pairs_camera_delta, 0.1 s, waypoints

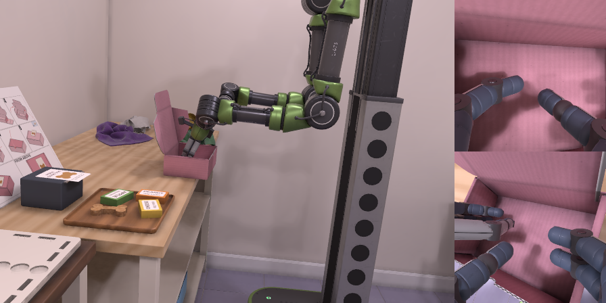R -96 -65 1565, -57 77 -29, -36 8 93, 32, tips 0 -24 145, 12 25 146, -12 25 146. L -137 14 1487, -42 78 47, 20 -42 88, 31, tips 0 16 146, 12 -15 147, -12 -50 151. Base. Camera 414, 8 -97 -22

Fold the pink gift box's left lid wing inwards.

R: position x=-4 y=+12 z=-5 rotation rx=+3.1 ry=+6.1 rz=-3.0 grip=-4 thumb thumb_x=+0 thumb_y=+4 thumb_z=-2 index index_x=+0 index_y=-5 index_z=-1 middle middle_x=+0 middle_y=-5 middle_z=-1 | L: position x=+19 y=-40 z=-14 rotation rx=+2.5 ry=+1.2 rz=+2.9 grip=+1 thumb thumb_x=+0 thumb_y=+2 thumb_z=+0 index index_x=+0 index_y=-3 index_z=+0 middle middle_x=+0 middle_y=+4 middle_z=-1 | base forward=+0 left=-1 turn_left=+0.0
